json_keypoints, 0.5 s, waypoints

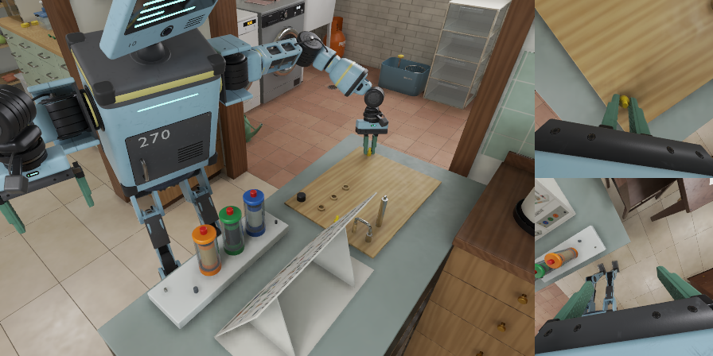R 392 -331 1184, 0 0 -100, 0 -100 0, 110. L 278 698 845, 24 -17 -96, -57 -82 0, 17. Base. Camera 1023 -263 1650, -65 42 -63, 56 83 -2
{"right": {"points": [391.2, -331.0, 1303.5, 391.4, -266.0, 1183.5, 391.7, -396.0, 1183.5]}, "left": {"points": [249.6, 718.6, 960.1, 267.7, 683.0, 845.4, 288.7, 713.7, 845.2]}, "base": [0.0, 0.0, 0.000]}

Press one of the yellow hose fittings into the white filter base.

{"right": {"points": [391.2, -331.1, 1303.5, 391.3, -266.0, 1183.5, 391.6, -396.0, 1183.4]}, "left": {"points": [251.5, 705.8, 978.2, 271.5, 673.7, 863.5, 287.6, 695.9, 863.4]}, "base": [-0.2, 0.1, 0.000]}
